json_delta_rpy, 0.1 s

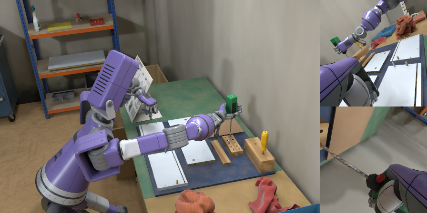R 793 76 1039, 100 2 -6, -2 100 -2, 0, tips 16 44 120, 22 57 121, 3 48 121, -12 53 119. L 365 295 952, 10 -25 -96, -64 73 -25, 0, tips 21 -44 80, 18 -45 124, 6 -44 74, -10 -40 66. Base. Camera 135 -1438 1999, 14 86 -49, 98 -20 -6

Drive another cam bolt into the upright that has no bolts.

{}
